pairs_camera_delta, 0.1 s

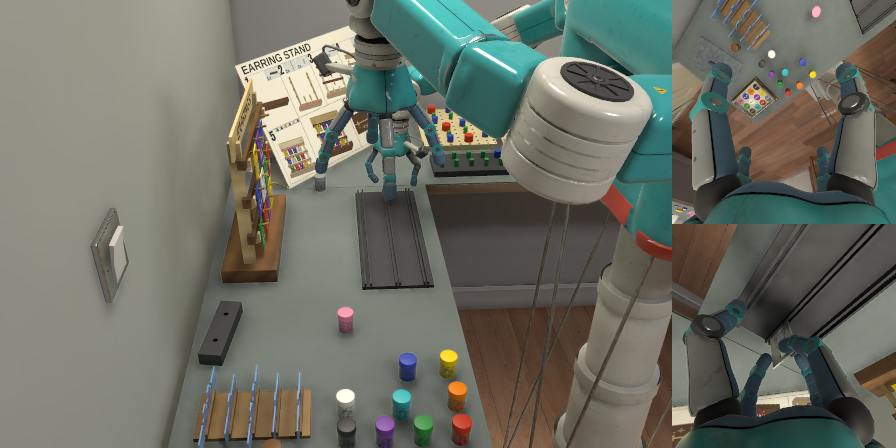R 120 -103 1548, -7 84 54, -100 -10 2, 72, tips 0 -58 123, 1 0 119, 0 28 123, -30 0 123. L 55 -78 835, 3 84 54, -9 -53 84, 126, tips 0 73 123, 73 0 123, 0 -73 123, -73 0 123. Base. Camera 812, -3 -84 -54

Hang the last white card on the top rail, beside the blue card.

R: position x=+0 y=+0 z=+0 rotation rx=+0.0 ry=-0.8 rz=+1.3 grip=+1 thumb thumb_x=+0 thumb_y=+0 thumb_z=+0 index index_x=+0 index_y=+0 index_z=+0 middle middle_x=+0 middle_y=+0 middle_z=+0 ring ring_x=+0 ring_y=+0 ring_z=+0 | L: position x=+0 y=+0 z=+0
